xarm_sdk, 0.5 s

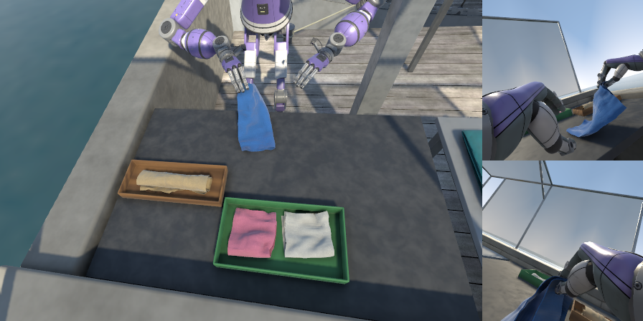R 570 -22 969, 64 43 -63, 64 16 75, 0, tips 14 38 126, 21 51 126, 3 51 126, -13 47 122. L 492 180 926, 50 -56 -66, -71 17 -69, 55, tips 15 -12 124, 21 -81 125, 4 -83 125, -13 -83 122. Base. Camera 1305 132 1647, -51 -16 -85, -13 99 -11
right.set_servo_cartesian([570.3, -22.1, 968.6, 130.0, -10.0, 115.5])
right.set_gripper_position(0)
right.move_thumb(14.4, 38.5, 125.7)
right.move_index(21.5, 51.2, 125.9)
right.move_middle(2.7, 50.7, 126.5)
right.move_ring(-12.6, 47.2, 121.6)
left.set_servo_cartesian([492.0, 180.1, 926.2, -133.7, -18.3, -121.7])
left.set_gripper_position(485)
left.move_thumb(15.0, -12.2, 124.1)
left.move_index(20.9, -81.3, 125.5)
left.move_middle(4.3, -82.8, 125.2)
left.move_ring(-12.7, -83.4, 121.8)
base.move(0.0, 0.0, 0.0)

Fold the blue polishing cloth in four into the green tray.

right.set_servo_cartesian([587.9, -33.9, 1028.4, 138.9, -17.2, 113.6])
right.set_gripper_position(3)
right.move_thumb(17.4, 65.4, 114.7)
right.move_index(19.4, 36.0, 119.9)
right.move_middle(4.8, 41.8, 121.6)
right.move_ring(-12.6, 48.0, 121.7)
left.set_servo_cartesian([504.9, 179.6, 965.7, -135.8, -24.6, -121.0])
left.set_gripper_position(488)
left.move_thumb(14.9, -11.4, 123.8)
left.move_index(20.9, -82.0, 125.5)
left.move_middle(3.3, -82.6, 125.2)
left.move_ring(-12.7, -82.3, 121.8)
